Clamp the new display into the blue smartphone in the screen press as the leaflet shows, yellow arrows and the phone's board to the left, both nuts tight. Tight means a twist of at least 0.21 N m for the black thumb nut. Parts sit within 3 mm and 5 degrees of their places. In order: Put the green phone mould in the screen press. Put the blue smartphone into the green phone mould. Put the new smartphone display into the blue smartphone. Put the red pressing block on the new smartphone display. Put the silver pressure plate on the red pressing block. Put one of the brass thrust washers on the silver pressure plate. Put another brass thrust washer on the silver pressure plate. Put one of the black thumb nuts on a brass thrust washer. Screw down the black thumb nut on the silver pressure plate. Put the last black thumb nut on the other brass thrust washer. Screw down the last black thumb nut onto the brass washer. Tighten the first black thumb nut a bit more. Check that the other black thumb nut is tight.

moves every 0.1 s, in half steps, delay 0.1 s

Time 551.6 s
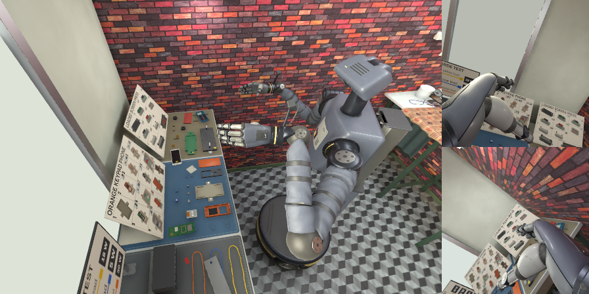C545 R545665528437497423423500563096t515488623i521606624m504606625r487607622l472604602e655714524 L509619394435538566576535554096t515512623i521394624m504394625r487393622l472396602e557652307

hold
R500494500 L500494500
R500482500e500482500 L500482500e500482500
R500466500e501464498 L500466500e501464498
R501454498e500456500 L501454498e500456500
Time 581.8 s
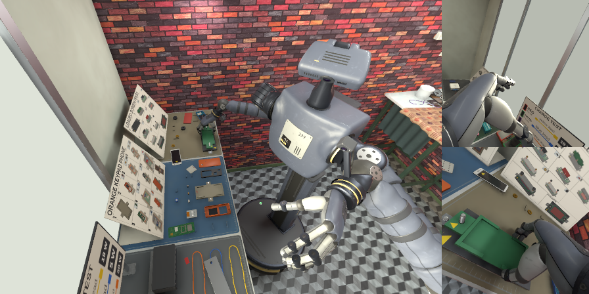C545 R480729507499600496401498486068t514504624i523587625m506587625r490543556l478542551e582683499 L527598295408538494509535593096t515512623i521394624m504394625r487393622l472396602e624631274

hold
R502500501
R499500502500498500500
hold
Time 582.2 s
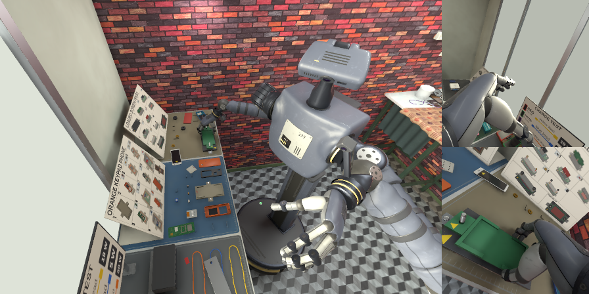C545 R480730507499600496401498486068t514504624i523587625m506587625r490543556l478542551e582683499 L527598295408538494509535593096t515512623i521394624m504394625r487393622l472396602e624631274

R498502499
hold
hold
R500500500
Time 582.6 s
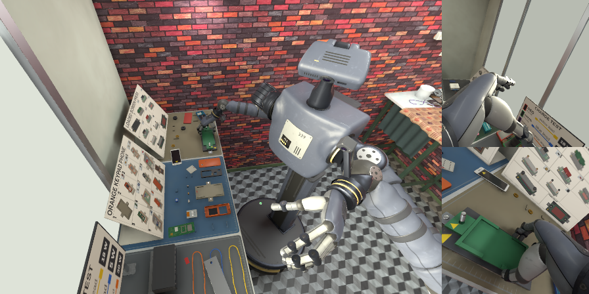C545 R480730507499600496401498485068t514504624i523587625m506587625r490543556l478542551e582683499 L527598295408538494509535593096t515512623i521394624m504394625r487393622l472396602e624631274

R500504500
R500506500
hold
hold
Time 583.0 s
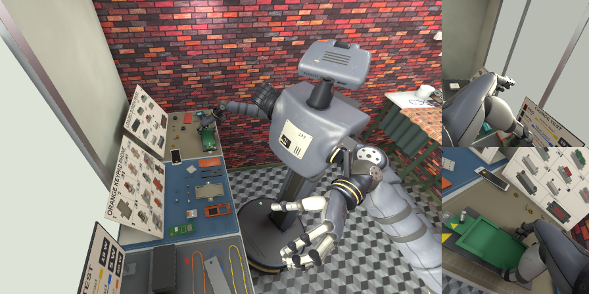C545 R480731507499600496401498485068t514504624i523587625m506587625r490543556l478542551e582684499 L527598295408538494509535593096t515512623i521394624m504394625r487393622l472396602e624631274

Rt502527498i499487500m500488499
Rt501512500i500494500m500494500
Rt500499500i500501500m500501500
Rt500498500i500502500m500502500
Rt500498500i500503500m500503500
Rt500497500i500504500m500504500
R500496500t500499500i500501500m500502500
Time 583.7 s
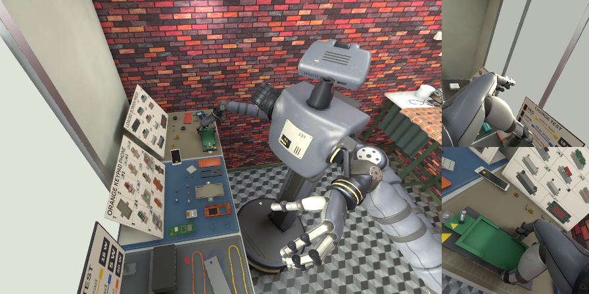C545 R480731507499600496401498485075t514501624i523590625m506590626r490543556l478542551e582684499 L527598295408538494509535593096t515512623i521394624m504394625r487393622l472396602e624631274

R500484500m500500499r500499502l500499502
R500470500t501502500m500499500r500499504l501498503
R502452501t501502500r500497505l501498505
R502438501t501502500r500499506
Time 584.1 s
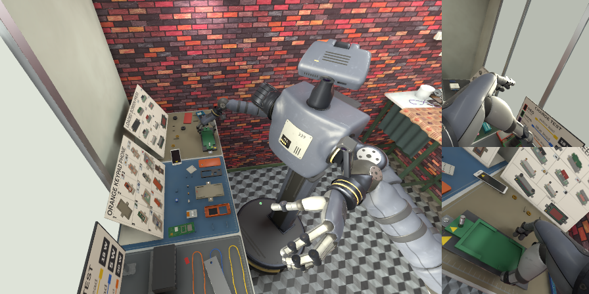C545 R480726507499600496401498485075t515501624i523591625m506591625r490541559l478540554e582683500 L527598295408538494509535593096t515512623i521394624m504394625r487393622l472396602e624631274

R500430500
R498428499r500501503l500500502
R500438500r500500502
R500452500r500500502l500500502
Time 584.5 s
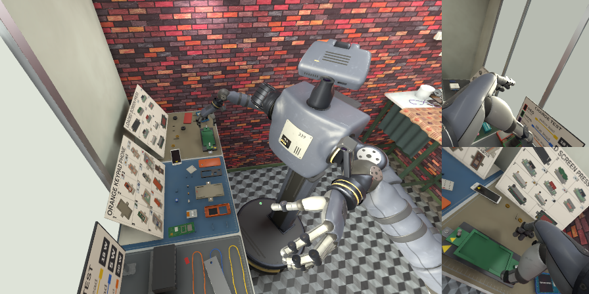C545 R480711507499600497401498485074t515502624i523591625m506591625r490541564l478539557e582678505 L527598295408538494509535593096t515512623i521394624m504394625r487393622l472396602e624631274

R500468500t500501501
R500482500
Rt500501500l501500501
hold
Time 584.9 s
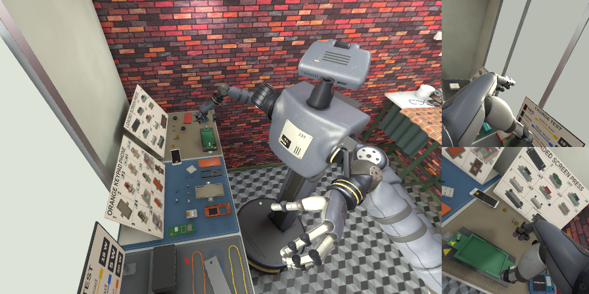C545 R480705507499600496401498485073t515503625i523591625m506591625r490541566l478539559e581675508 L527598295408538494509535593096t515512623i521394624m504394625r487393622l472396602e624631274

R500500500
hold
R498500499
R487500489501494503500
R459502465502480505500e462518504
R423502434506464512500e428528507
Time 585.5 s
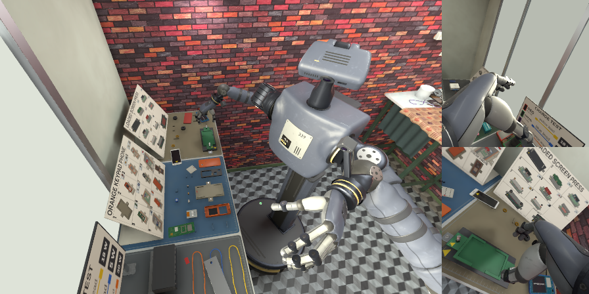C545 R479705506498600497401498483073t515503624i523591625m506591625r490541566l479539560e580676508 L527598295408538494509535593096t515512623i521394624m504394625r487393622l472396602e624631274

R396496407511450519500e399528511
R385484393516442523500e383522512
R389472393518442527500e380512509
R408468409518448527500e395502505
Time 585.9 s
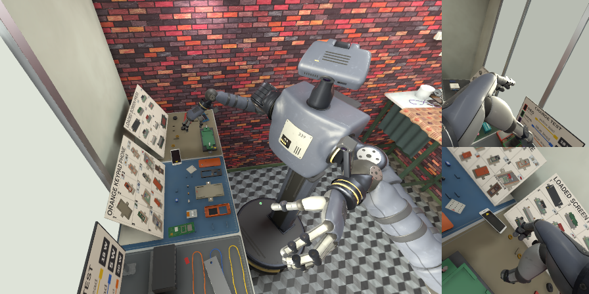C545 R458704488486599501414489449073t515503624i523591625m506591625r490541566l479539560e559681510 L527598295408538494509535593096t515512623i521394624m504394625r487393622l472396602e624631274

R435470433516462521500e423496503
R465480463509478513500e456496499
R489492486
hold
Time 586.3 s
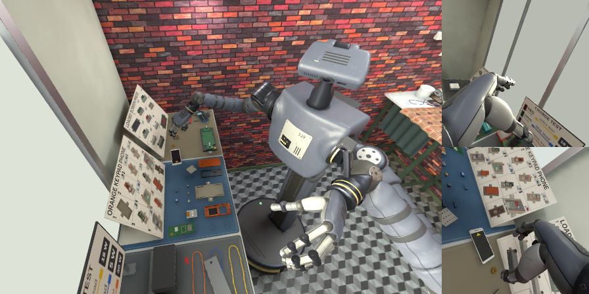C545 R442697472470595506436485425073t515503624i523591625m506591625r490541566l479539560e541681511 L527598295408538494509535593096t515512623i521394624m504394625r487393622l472396602e624631274

R502500501
R499500502500500500500
R498500504500502500500
R491500518497510501500
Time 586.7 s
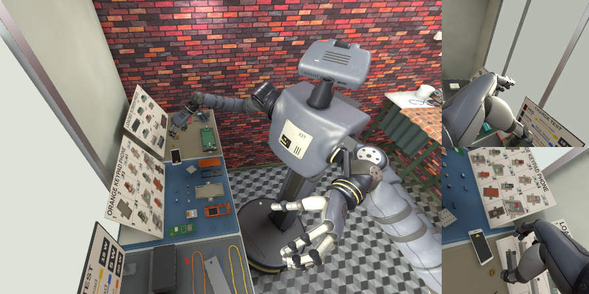C545 R442697472470595506436484425073t515503624i523591625m506591625r490541566l479539560e541681511 L527598295408538494509535593096t515512623i521394624m504394625r487393622l472396602e624631274

R485498535495522502500
R477496553492532503500
R470496568491542505500
R464496580488548506500
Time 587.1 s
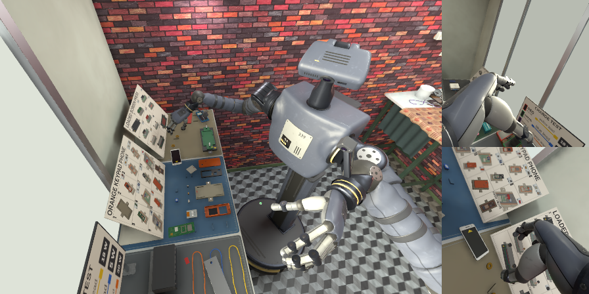C545 R439697480470595507425481436073t515503624i523591625m506591625r490541566l479539560e542682510 L527598295408538494509535593096t515512623i521394624m504394625r487393622l472396602e624631274

R460496587488554507500
R463496586489556508500
R466496584489556508500
R470498581489556508500
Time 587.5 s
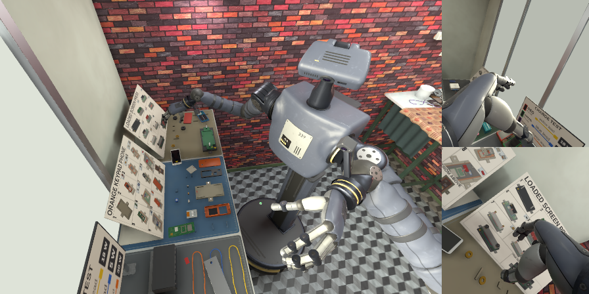C545 R429696501469594511407472477073t515503624i523591625m506591625r490541566l479539560e539688503 L527598295408538494509535593096t515512623i521394624m504394625r487393622l472396602e624631274

R472498580491556509500
R476498577490556511500
R480500575490556511500
R487502569490556511500
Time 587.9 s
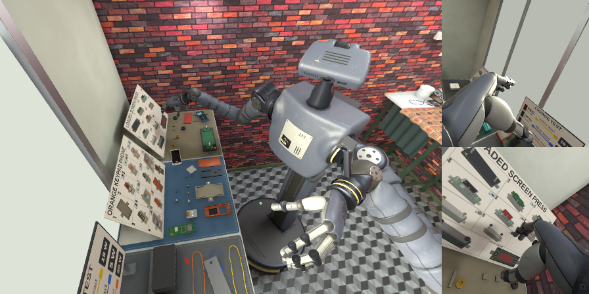C545 R424696516468594515407466515073t515503624i523591625m506591625r490541566l479539560e534691498 L527598295408538494509535593096t515512623i521394624m504394625r487393622l472396602e624631274

R495502562489554510500
R500502560488554512500
R503504557488556512500
R507506554488556512500
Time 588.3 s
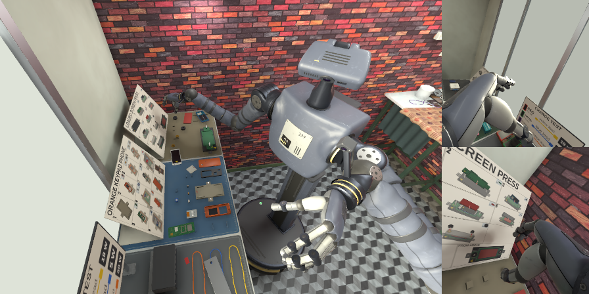C545 R422697531468593519425463554073t515503624i523591625m506591625r490541566l479539560e526695488 L527598295408538494509535593096t515512623i521394624m504394625r487393622l472396602e624631274

R513506551488556512500
R522508542486554511500
R531508537486554511500
R536510535487556509500
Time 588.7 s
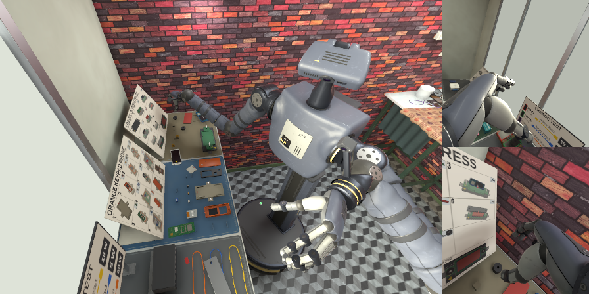C545 R425698542469592522457465583073t515503624i523591625m506591625r490541566l479539560e517696478 L527598295408538494509535593096t515512623i521394624m504394625r487393622l472396602e624631274

R539512534487556509500
R542512529484554510500e472492480
R549514523481554511500
R558514519481554511500
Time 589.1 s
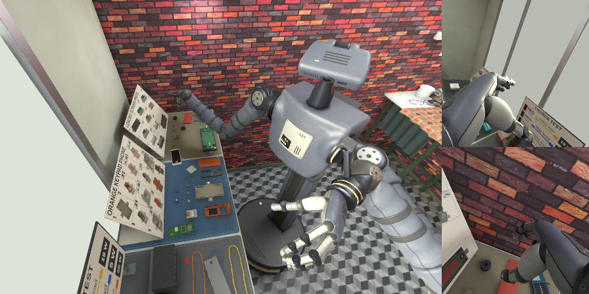C545 R434701549471593524497474597073t515503624i523591625m506591625r490541566l479539560e510695471 L527598295408538494509535593096t515512623i521394624m504394625r487393622l472396602e624631274

R564516515480552510500
R565516513480552510500
R565516513480552510500
R568518511478552509500
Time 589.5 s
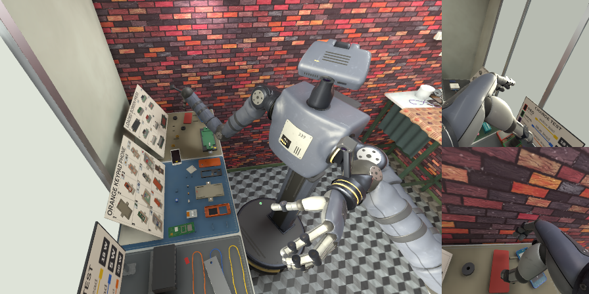C545 R447704553471594521538491592073t515503624i523591625m506591625r490541566l479539560e505693467 L527598295408538494509535593096t515512623i521394624m504394625r487393622l472396602e624631274

R574518507477552511500
R578520504475550510500
R576520503475548510500
R565516503480542508500e492490512
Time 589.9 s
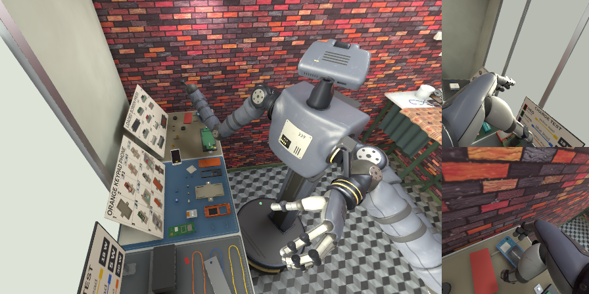C545 R463709555471594515570510571073t515503624i523591625m506591625r490541566l479539560e501690466 L527598295408538494509535593096t515512623i521394624m504394625r487393622l472396602e624631274

R552512503484534506500
R539508503487524505500
R524506501490516502500
R511502501496508500500
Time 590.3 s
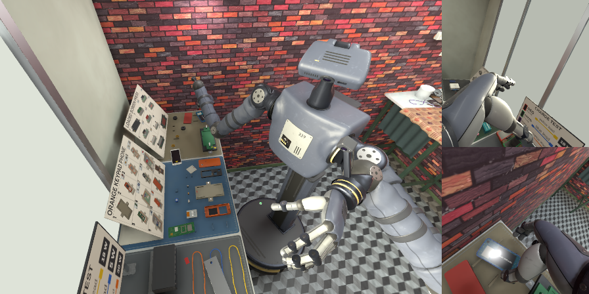C545 R475712555469594511585523548073t515503624i523591625m506591625r490541566l479539560e499688468 L527598295408538494509535593096t515512623i521394624m504394625r487393622l472396602e624631274

hold
hold
R495508502499500493500
R489516504495500487500
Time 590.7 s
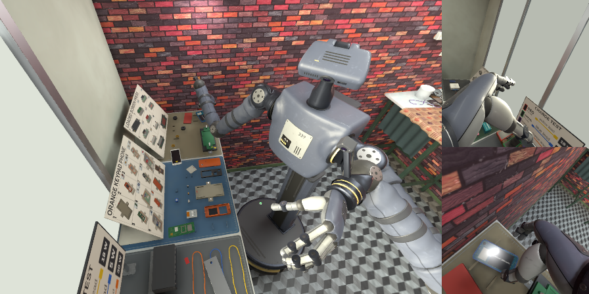C545 R476712555469594510587524544073t515503624i523591625m506591625r490541566l479539560e499688469 L527598295408538494509535593096t515512623i521394624m504394625r487393622l472396602e624631274

R484522506493500481500
R480526508493500479500
R478530509492500474500
R476534508492500474500
